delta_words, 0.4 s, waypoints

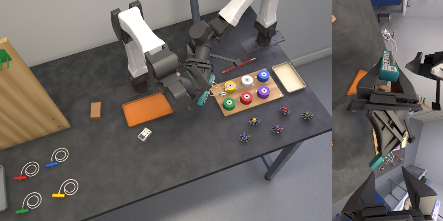R 50 824 569, 65 72 24, 62 -68 40, 71. L 93 903 607, -26 35 -90, -24 -92 -29, 29. Camera 1863, -5 87 50, 100 6 0

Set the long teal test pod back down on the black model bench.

R left 11 up 60 near 29 tipaway 7 cw 13 tipright 16 open 4 L right 40 up 13 away 30 tipaway 7 ccw 5 tipleft 26 close 10
